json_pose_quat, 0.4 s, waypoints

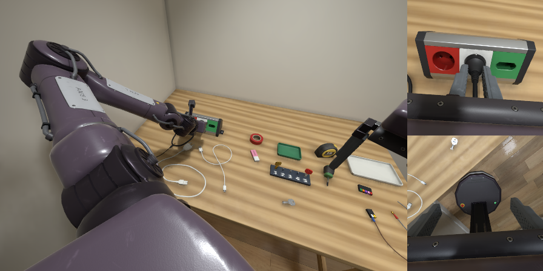R 370 -1 363, 0 0 -100, 0 -100 0, 110. L 436 561 66, 65 45 -61, 57 -82 0, 22. Camera 91 60 586, 42 57 -70, 81 -59 0
{"right": {"position": [0.370, -0.001, 0.363], "rotation": [0.001, -1.000, 0.000, -0.002], "gripper": 0.110}, "left": {"position": [0.436, 0.561, 0.066], "rotation": [0.131, -0.858, -0.266, -0.419], "gripper": 0.022}}

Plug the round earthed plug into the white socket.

{"right": {"position": [0.375, 0.003, 0.361], "rotation": [0.000, -1.000, 0.000, 0.000]}, "left": {"position": [0.445, 0.566, 0.061], "rotation": [0.129, -0.857, -0.267, -0.422], "gripper": 0.013}}
